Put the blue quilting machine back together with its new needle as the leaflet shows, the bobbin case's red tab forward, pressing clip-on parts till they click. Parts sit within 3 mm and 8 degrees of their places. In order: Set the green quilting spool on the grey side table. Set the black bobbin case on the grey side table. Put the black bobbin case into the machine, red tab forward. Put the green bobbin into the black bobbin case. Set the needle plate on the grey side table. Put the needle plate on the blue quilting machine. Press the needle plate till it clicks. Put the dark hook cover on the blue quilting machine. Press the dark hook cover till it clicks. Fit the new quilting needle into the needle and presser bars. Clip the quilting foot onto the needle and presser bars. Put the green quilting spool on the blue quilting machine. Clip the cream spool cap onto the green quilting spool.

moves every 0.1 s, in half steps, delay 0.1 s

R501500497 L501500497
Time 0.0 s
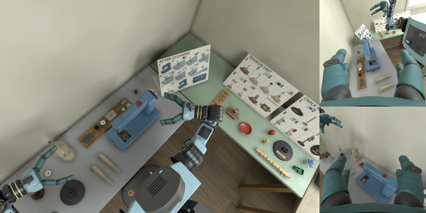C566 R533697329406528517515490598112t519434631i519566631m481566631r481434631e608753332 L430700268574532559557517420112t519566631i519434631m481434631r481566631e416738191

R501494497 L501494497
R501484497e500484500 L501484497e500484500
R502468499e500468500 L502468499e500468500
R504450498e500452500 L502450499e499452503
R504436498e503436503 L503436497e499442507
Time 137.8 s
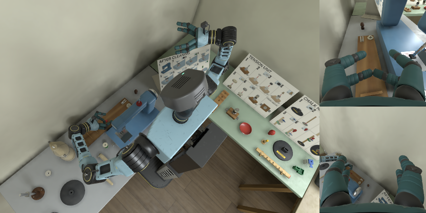C566 R546666406405528512510490599112t519434631i519566631m481566631r481434631e620722412 L450798349567548557565500424048t519543631i519479622m481493608r481507609e455743260

L496504454483474518500
L498502453484474515500
L501502450486472512500
L503502449487470510500
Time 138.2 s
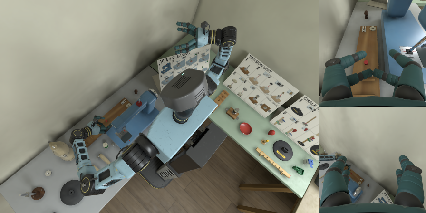C566 R546666406405528512510490599112t519434631i519566631m481566631r481434631e620722412 L449799342553559560575500434048t519543631i519479622m481493608r481507609e455738248

L509502447488470507500
L510500446488468507500
L515500446491468506500
L519498447493466505500
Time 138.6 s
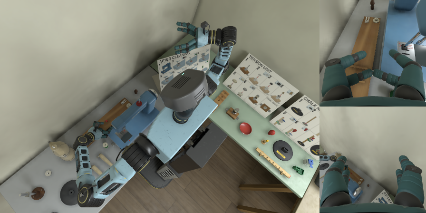C566 R546666406405528512510490599112t519434631i519566631m481566631r481434631e620722412 L450800333538567564586500449048t519543631i519479622m481493608r481507609e456727234

L525498449496466502500
L529496449498466501500
L533496454500466500500
L536494455502466499500
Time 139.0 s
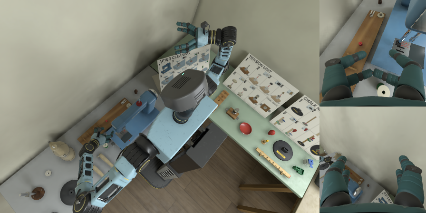C566 R546666406405528512510490599112t519434631i519566631m481566631r481434631e620722412 L452800326526569567593500464048t519543631i519479622m481493608r481507609e456718229

L539492463504466498500
L540492466506466498500
L543494472506468498500e511474480
L543494474506468500500e524492475
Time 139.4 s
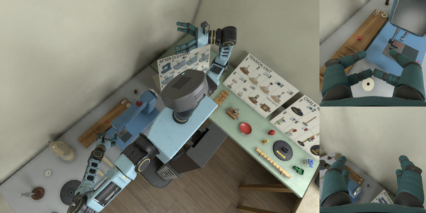C566 R546666406405528513510490599112t519434631i519566631m481566631r481434631e620722412 L458799320513568572599500483048t519543631i519479622m481493608r481507609e455708226

L543492478508466499500
L544492480509466501500
L542492485509466501500
L541492490509466501500
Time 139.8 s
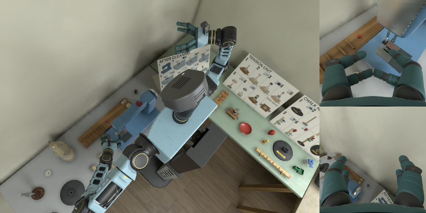C566 R546666406405528513510490599112t519434631i519566631m481566631r481434631e620722412 L464798317499565576600500501048t519543631i519479622m481493608r481507609e459707222

L539494495510466503500e550534475
L537494500512466502500e552540479
L535496505512468504500e553546483
L534496510512468504500e555550486
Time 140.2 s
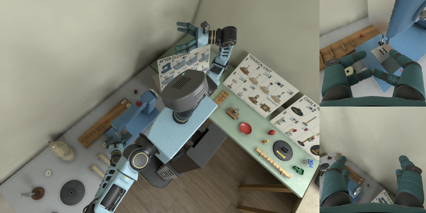C566 R546666406405528513510490599112t519434631i519566631m481566631r481434631e620722412 L470796316484561577598500520048t519543631i519479622m481493608r481507609e467712218

L531498511512468504500e559554491
L528498515515468505500e568558492
L523500519515468505500
L522500521513468505500
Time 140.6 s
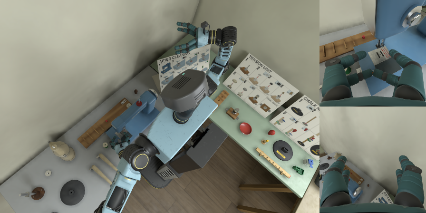C566 R546666406405528513510490599112t519434631i519566631m481566631r481434631e620722412 L474796317469555577593500537048t519543631i519479622m481493608r481507609e476720216

L518502523513468505500
L514504524512468508500
L511506526512470508500
L508506529512470508500
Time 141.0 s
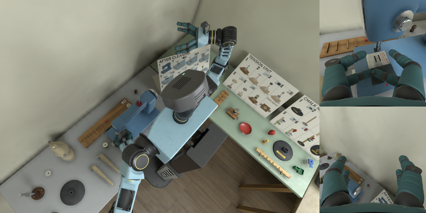C566 R546666405405528513510490599112t519434631i519566631m481566631r481434631e620722412 L477796321453548574585500553048t519543631i519479622m481493608r481507609e490730216

L505506528512472508500
L502506527512474508500
L501506523509478507500
L498506520507484506500
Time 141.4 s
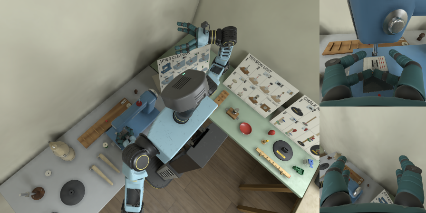C566 R546666406405528513510490599112t519434631i519566631m481566631r481434631e620722412 L477797326439541568575500566048t519543631i519479622m481493608r481507609e502739221

L491504521504490505500
L483504522
L477502522
L476500521
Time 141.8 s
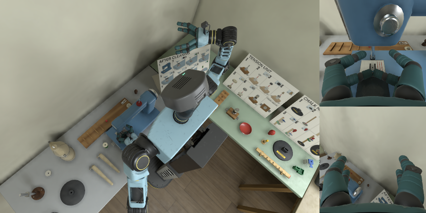C566 R546666406405528513510490599112t519434631i519566631m481566631r481434631e620722412 L476798329433537565570500572048t519543631i519479622m481493608r481507609e507744225

L482500514
hold
hold
hold
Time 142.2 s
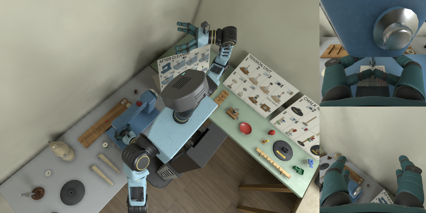C566 R546666406405528513510490599112t519434631i519566631m481566631r481434631e620722412 L473798332433537565570500572048t519543631i519479622m481493608r481507609e507746227

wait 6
L498502501
L496504502501498497500
L495504504
L493502505
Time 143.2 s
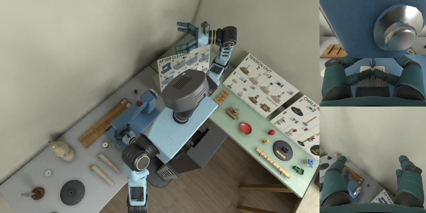C566 R546666406405528513510490599112t519434631i519566631m481566631r481434631e620722412 L473798332433537564569500572048t519543631i519479622m481493608r481507609e507746228

L491500506
L490500506
hold
hold
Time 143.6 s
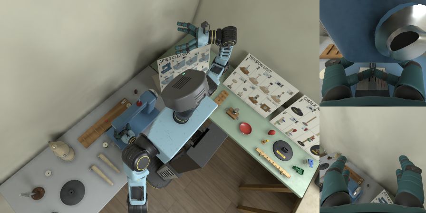C566 R546666406405528513510490599112t519434631i519566631m481566631r481434631e620722412 L472798333433537564569499572048t519543631i519479622m481493608r481507609e507747228

hold
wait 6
L499498498
L497496499
L497494499
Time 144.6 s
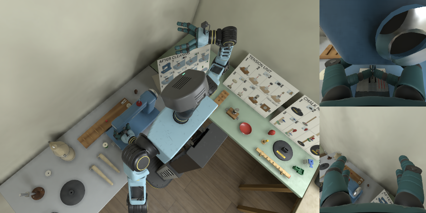C566 R546666406405528513510490599112t519434631i519566631m481566631r481434631e620722412 L471798334433537564569499572048t519543631i519479622m481493608r481507609e506747228

L500492500
L501492497
L503492497
L501490497
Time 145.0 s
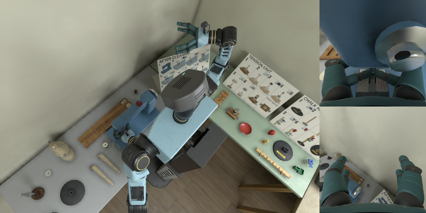C566 R546666406405528513510490599112t519434631i519566631m481566631r481434631e620722412 L471797334433537564569499572048t519543631i519479622m481493608r481507609e507747228

L501490497501500502500
L499492498
Li500495504
Lt500499501
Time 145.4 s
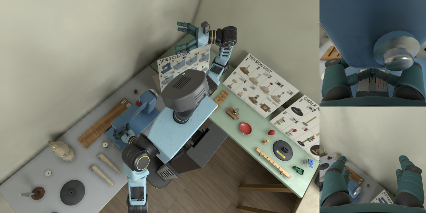C566 R546666406405528513510490599112t519434631i519566631m481566631r481434631e620722412 L472796333433537564569500572049t519543631i519479623m481493608r481507609e507746228

Li500495504
Li500494503
Li500494503
Lt500499500i500494503
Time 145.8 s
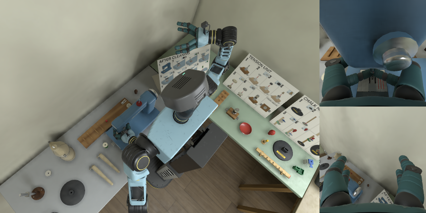C566 R546666406405528513510490599112t519434631i519566631m481566631r481434631e620722412 L472796334433536564569500572055t519543632i519472627m481493608r481507609e507746228

hold
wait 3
L499496498
L499494498503502501500
hold
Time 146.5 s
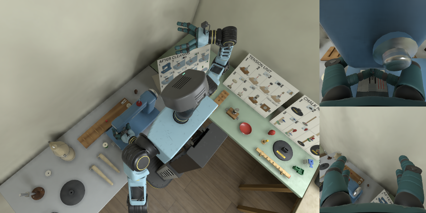C566 R546666406405528513510490599112t519434631i519566631m481566631r481434631e620722412 L472796334432536564569500572059t519542632i519467629m481493608r481507609e507746228

hold
hold
hold
hold
hold
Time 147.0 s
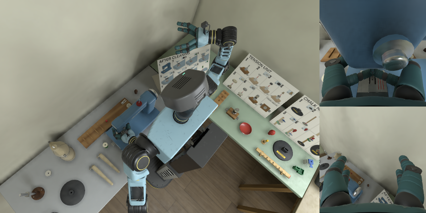C566 R546666406405528513510490599112t519434631i519566631m481566631r481434631e620722412 L472795334433535565570500572059t519542632i519467629m481492608r481508609e506746227

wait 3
Lt500501499i500499500
hold
Lt500501499
L499502498
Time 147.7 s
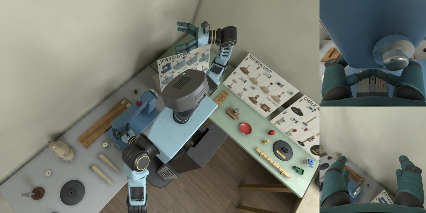C566 R546666406405528513510490599112t519434631i519566631m481566631r481434631e620722412 L472795334433535565570500572060t519543631i519467629m481492608r481508609e506746227

L499504498
L499506498t500499501
hold
hold
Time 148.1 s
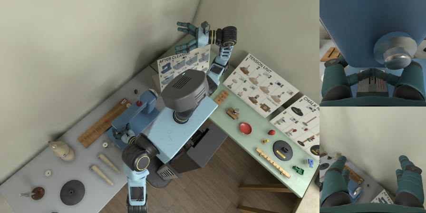C566 R546666406405528513510490599112t519434631i519566631m481566631r481434631e620722412 L472796333433535565570500572060t519543631i519467629m481492608r481507609e506746227

hold
hold
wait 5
L497498499i500496502
L497496499t500500499
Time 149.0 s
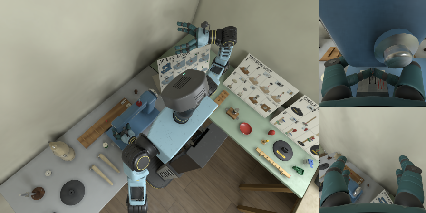C566 R546666406405528513510490599112t519434631i519566631m481566631r481434631e620722412 L472796333433535565570500572060t519543631i519467629m481492608r481507609e506746227

hold
hold
hold
hold
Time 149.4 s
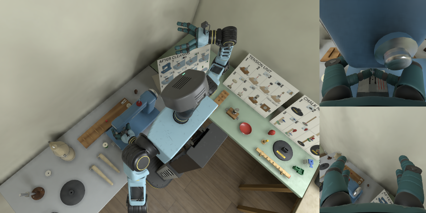C566 R546666406405528513510490599112t519434631i519566631m481566631r481434631e620722412 L471795334433535565570500572064t519543630i519463631m481492608r481507609e506746227

hold
L499500498
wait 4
L500500496
hold
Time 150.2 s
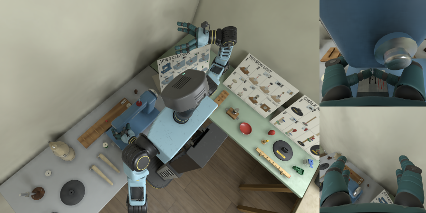C566 R546666406405528513510490599112t519434631i519566631m481566631r481434631e620722412 L471795333433535565570500572064t519543630i519463631m481492608r481507609e506746227

L502502495
Lt500500501
Lt500500502
hold
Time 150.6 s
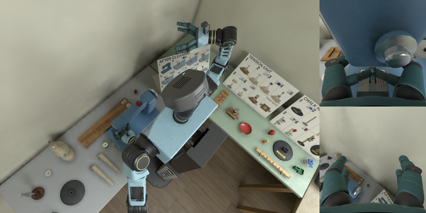C566 R546666406405528513510490599112t519434631i519566631m481566631r481434631e620722412 L472796333433535565570500572064t519543631i519463631m481492608r481508609e506746227

Lt500499500
L499500498
Lt500499498
hold
